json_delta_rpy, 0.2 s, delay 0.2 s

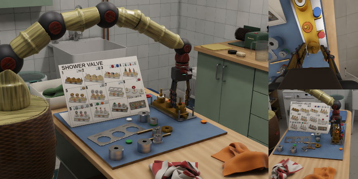R 830 -28 90, 0 0 -100, 100 -10 0, 59. Base. Camera -146 -1507 755, 42 85 -32, 90 -44 1

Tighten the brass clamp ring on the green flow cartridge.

{"arm": {"position": {"x": 0.1, "y": 0.0, "z": 0.1}, "rotation": {"roll": 0.0, "pitch": 0.1, "yaw": 0.5}, "grip": 0.31}}
